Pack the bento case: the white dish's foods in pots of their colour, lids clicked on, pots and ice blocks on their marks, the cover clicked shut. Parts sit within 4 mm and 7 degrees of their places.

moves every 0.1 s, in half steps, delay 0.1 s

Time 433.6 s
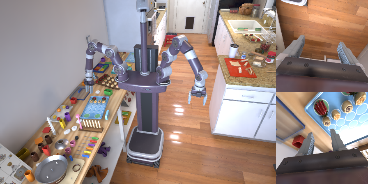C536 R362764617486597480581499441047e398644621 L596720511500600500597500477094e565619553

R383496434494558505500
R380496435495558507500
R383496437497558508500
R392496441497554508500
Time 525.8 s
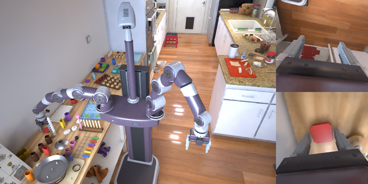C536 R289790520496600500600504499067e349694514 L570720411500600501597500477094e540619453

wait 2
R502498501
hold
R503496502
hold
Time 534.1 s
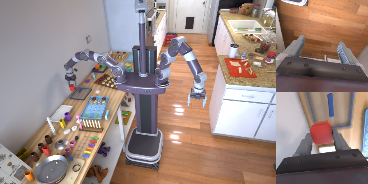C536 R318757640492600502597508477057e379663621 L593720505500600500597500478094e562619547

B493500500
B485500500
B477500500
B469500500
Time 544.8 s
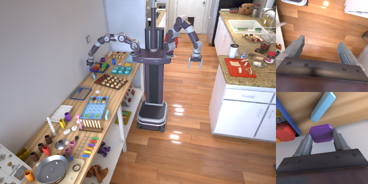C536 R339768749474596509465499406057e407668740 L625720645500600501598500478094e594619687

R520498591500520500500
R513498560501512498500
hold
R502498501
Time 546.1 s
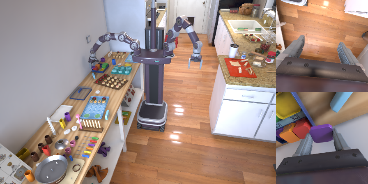C536 R342768764476596512453500412057e408668748 L625720645500600500598500478094e594619687

B498500500
B491500500
B480500500
R504496505499500502500 B468500500
R503496509 B459500500
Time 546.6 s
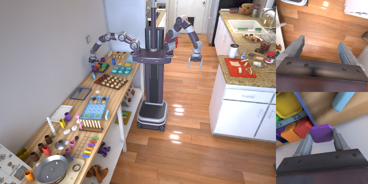C536 R342768766476596513453501411057e409668752 L625721647500600501598500478094e595619691

B451501500
B444501500
B438500500
B435500500
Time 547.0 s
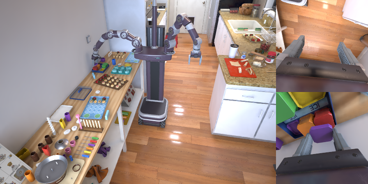C536 R346768784476596512453499412057e414667772 L630720666500600500598500478094e600619711

B433501500
B431501500
B433500500
B436500500
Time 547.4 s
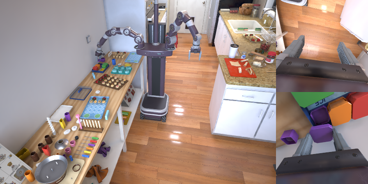C536 R353768815476596512453500411057e420667800 L637720697500600501598500478094e606619739

B441501500
B447501500
B455500500
B464500500
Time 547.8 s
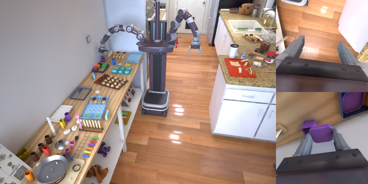C536 R359768841476596512453499411057e426667825 L643720723500600500598500478094e612619764

B474500500
B485500500
hold
hold
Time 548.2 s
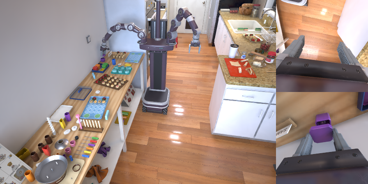C536 R362768853476596512453499411057e428667837 L646720734500600500598500478094e615619775

hold
hold
hold
R492536502
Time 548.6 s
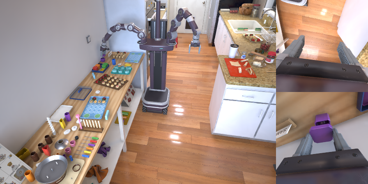C536 R362768852476596512453500411057e428667837 L645721733500600501598500478094e615619776

R483568500
R486564500
R494538498
R501524498
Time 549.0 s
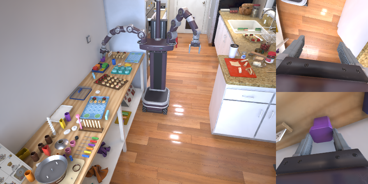C536 R360777852476596512453500412057e426678837 L646720734500600500598500478094e615619776

R503520499
R504522501
hold
hold
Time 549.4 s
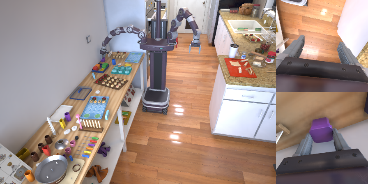C536 R359780852474596513454499411057e425680837 L646721734500600501598500478094e615619776

R504526501
R506528499
R503528499
R503528499
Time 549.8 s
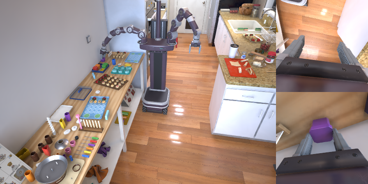C536 R359781852475596513454499411058e425681837 L646721734500600501598500478094e615619776

hold
hold
R503482502
R503442499500496500500
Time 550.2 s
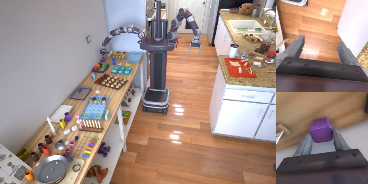C536 R359780852475596513454500411057e425681837 L646721734500600501598500478094e615619776

R497428483501474503500
R505450465500450500500
R508464457501440498500
R504470455501438498500
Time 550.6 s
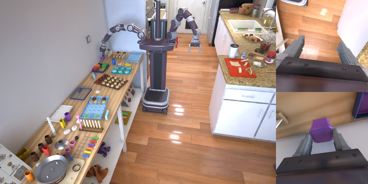C536 R359769848472596506477500403057e428670836 L645720734500600500598500478094e614619776

R503474453500438500500
R503474453500438500500
R504476452500438500500
R504478452502438501500
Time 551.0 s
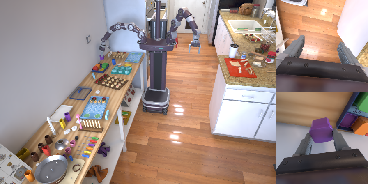C536 R360764838472596494522501402057e429664835 L645720734500600500598500478094e615619776

R503482449502436501500
R502484448500436500500
R499490448500438500500
R498496450502438501500
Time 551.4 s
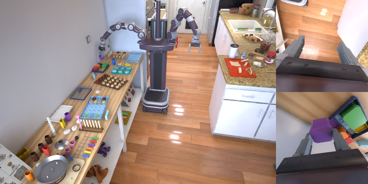C536 R360761827477596483564501423057e429663832 L645720734500600501598500478094e615619776

R495502451502438501500
R491504450500440500500
R482514444500448500500
R475520444499460502500
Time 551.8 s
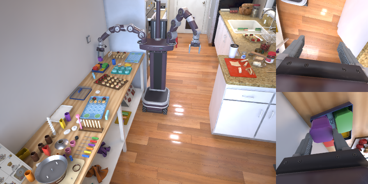C536 R359762816487596475591502459057e426669829 L645720734500600501598500478094e615619776

R483514464499478502500
hold
R502496501
R503496502
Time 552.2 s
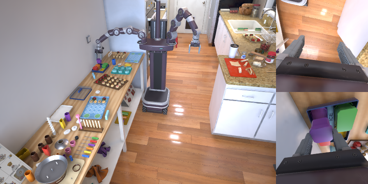C536 R356764809490596473596502472057e423678825 L645720733500600501598500478094e615619776

hold
hold
hold
hold
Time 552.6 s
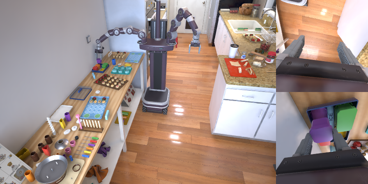C536 R356764809490596473596502472057e424678825 L645720734500600501598500478094e615619776

hold
hold
R498482506
R496476509
R497510508
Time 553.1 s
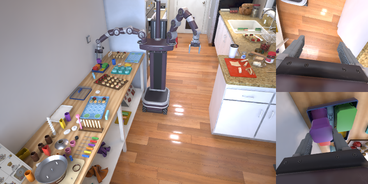C536 R355763810490596473596502472057e424678826 L645720734500600501598500478094e615619776

R499556504
R499574502500500500500
R500568500
R502548501
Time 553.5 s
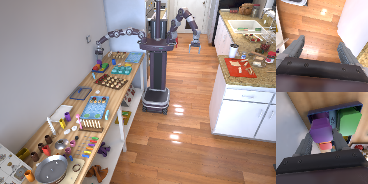C536 R355770811491596473596501472057e422686826 L646721734500600501598500478094e615619776

R503530499
R503514499
R502502501
hold
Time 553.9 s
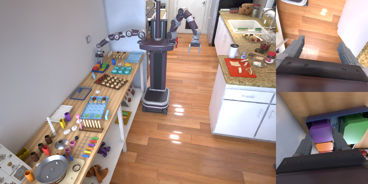C536 R355779811491596473596501472057e422693826 L645720734500600501598500478094e615619776

hold
hold
hold
hold
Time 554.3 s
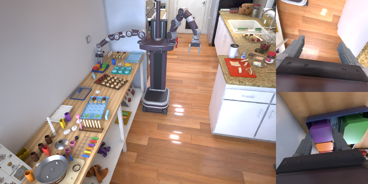C536 R355779811491596473596501472057e422693826 L645721734500600501598500478094e615619776

hold
R502502501500500500510
hold
hold
